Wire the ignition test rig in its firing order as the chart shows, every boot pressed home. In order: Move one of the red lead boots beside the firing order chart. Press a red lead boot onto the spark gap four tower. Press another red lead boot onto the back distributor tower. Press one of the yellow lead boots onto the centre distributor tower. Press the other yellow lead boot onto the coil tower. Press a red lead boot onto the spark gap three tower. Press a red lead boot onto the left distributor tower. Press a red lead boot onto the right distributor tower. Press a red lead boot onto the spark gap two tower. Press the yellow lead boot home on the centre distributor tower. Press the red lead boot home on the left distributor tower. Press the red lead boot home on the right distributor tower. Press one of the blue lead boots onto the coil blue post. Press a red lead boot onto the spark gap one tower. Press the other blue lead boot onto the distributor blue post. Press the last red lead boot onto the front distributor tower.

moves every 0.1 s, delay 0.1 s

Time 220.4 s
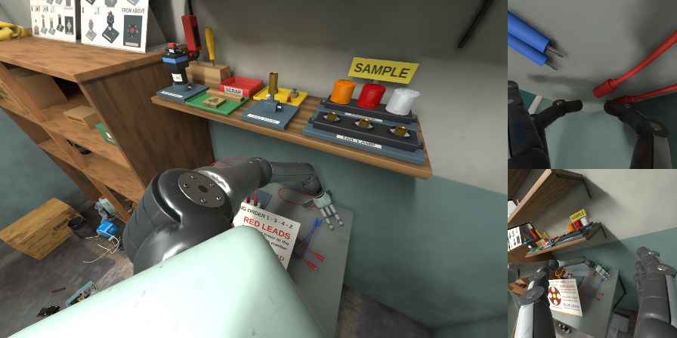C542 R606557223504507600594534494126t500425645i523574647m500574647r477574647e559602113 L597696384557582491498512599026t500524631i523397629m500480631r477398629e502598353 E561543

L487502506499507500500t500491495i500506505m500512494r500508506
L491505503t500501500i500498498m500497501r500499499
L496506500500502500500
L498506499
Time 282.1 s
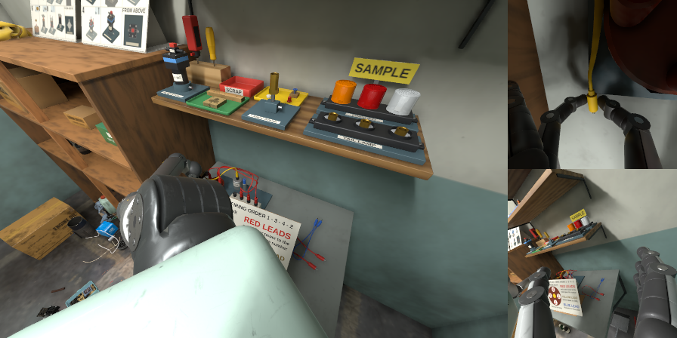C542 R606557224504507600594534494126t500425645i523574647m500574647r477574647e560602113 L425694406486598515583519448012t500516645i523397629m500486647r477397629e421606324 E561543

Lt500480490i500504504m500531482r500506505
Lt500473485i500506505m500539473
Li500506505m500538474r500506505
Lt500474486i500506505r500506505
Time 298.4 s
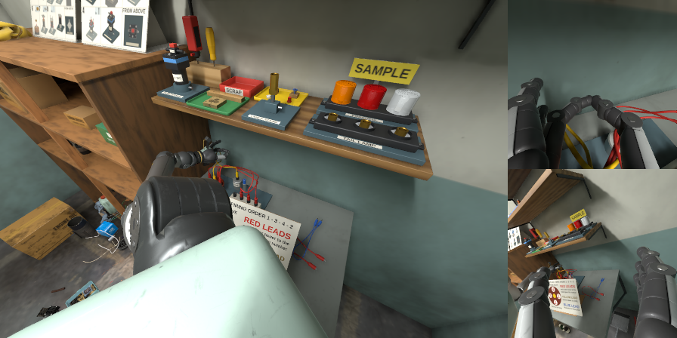C542 R606557224504507600594534494126t500425645i523574647m500574647r477574647e560602113 L465644440572529563566500425000t500506644i523421645m500495645r477423645e423611320 E561543

Li500501500
L500498499
hold
L500498498
hold
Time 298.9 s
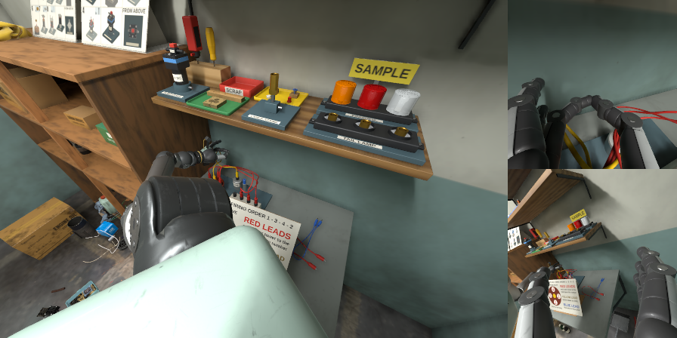C542 R606557224504507600594534494126t500425645i523574647m500574647r477574647e560602113 L465644440572529564566500425000t500506644i523423645m500495645r477423645e423611320 E561543

hold
hold
L497499494
L495497488
L491496480
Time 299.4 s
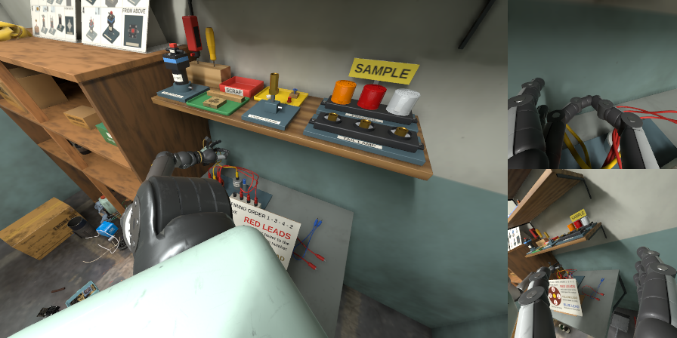C542 R606557224504507600594534494126t500425645i523574647m500574647r477574647e560602113 L464644438571529564566500425000t500506644i523423645m500495645r477423645e422612317 E561543

L489494474
L487494472499500500500
L487494472
L486495472499499501500
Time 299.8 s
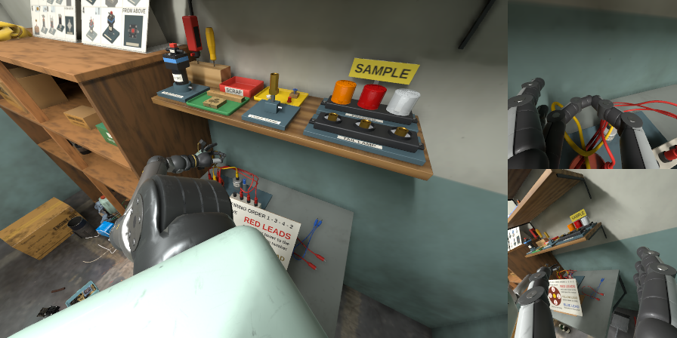C542 R606557224504507600594534494126t500425645i523574647m500574647r477574647e560602114 L460642428571530564567500425000t500506644i523423645m500495645r477423645e418613307 E561543

L485495472499499501500
L486494473499499501500
L486494474498499502500
L488495480
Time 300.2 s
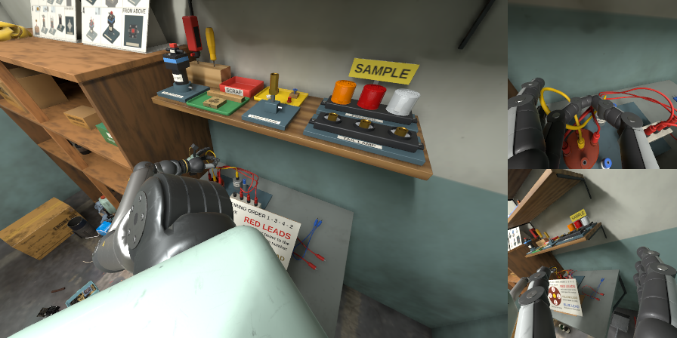C542 R606557224504507600594534494126t500425645i523574647m500574647r477574647e560602114 L454640416569533564568500427000t500506644i523423645m500495645r477423645e415614295 E561543

L492497486499499501500
L496499493
hold
hold
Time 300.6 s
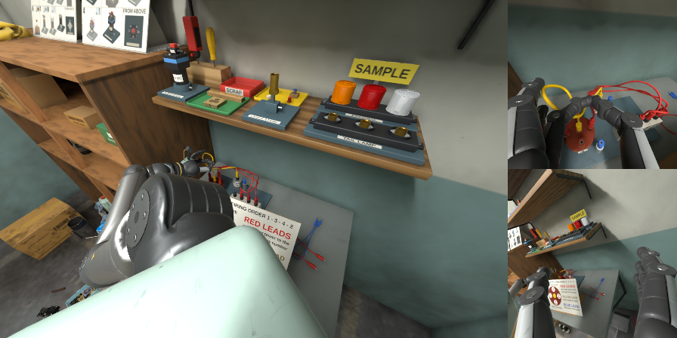C542 R606557224504507600594534494126t500425645i523574647m500574647r477574647e560602114 L451639411568535565569500428000t500506644i523423645m500495645r477423645e414613291 E561543

hold
hold
hold
L498501497
L495504495
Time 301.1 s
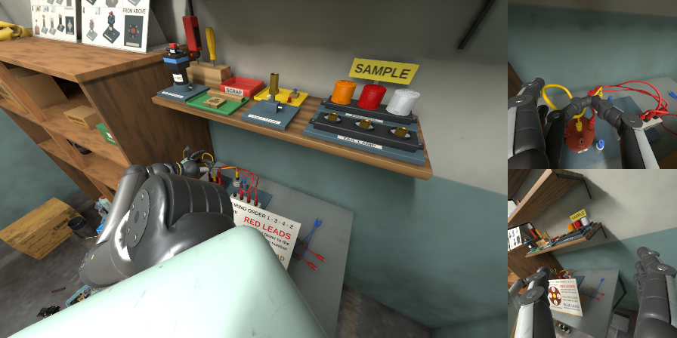C542 R606557224504507600594534494126t500425645i523574647m500574647r477574647e560602114 L451639411568535565569500427000t500506644i523423645m500495645r477423645e414613291 E561543

L490509492499499500500
L486513490499498501500
L483517492499498501500
L482521496499497502500
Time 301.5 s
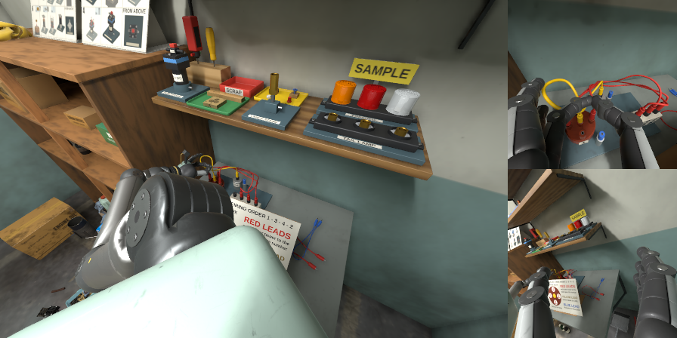C542 R606557224504507600594534494126t500425645i523574647m500574647r477574647e560602114 L446644408566536566570500429000t500506644i523422645m500495645r477423645e414613287 E561543

L482525501498497502500
L482527506497496502500
L485526510498496502500
L489524512498497502500
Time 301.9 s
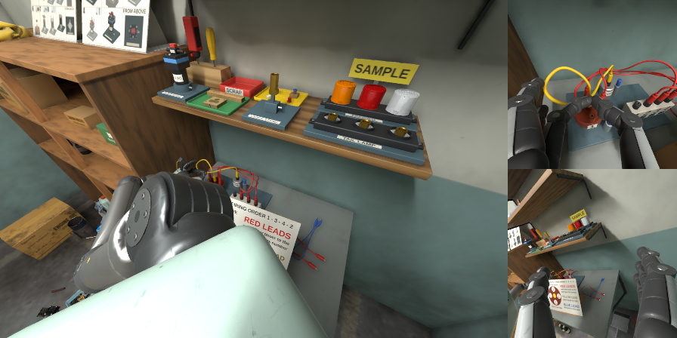C542 R606557224504507600594534494126t500425645i523574647m500574647r477574647e560602114 L438655409562539568574500432000t500506644i523422645m500495645r477423645e414613290 E561543

L494520512498498502500
L497515511499498502500
L499510509499498501500
L500505506
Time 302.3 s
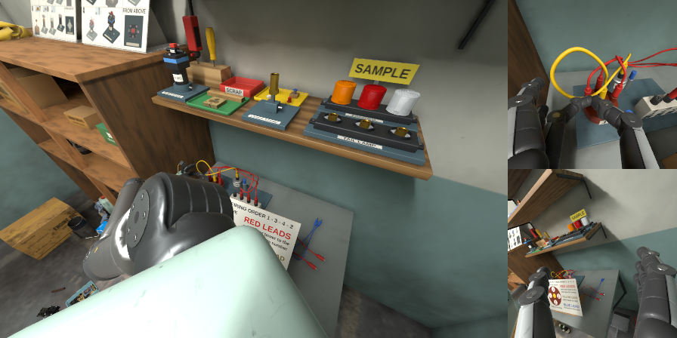C542 R606557224504507600594534494126t500425645i523574647m500574647r477574647e560602113 L436663414559542569576500435000t500506644i523422645m500495645r477423645e415613296 E561543

L500502503
hold
hold
hold
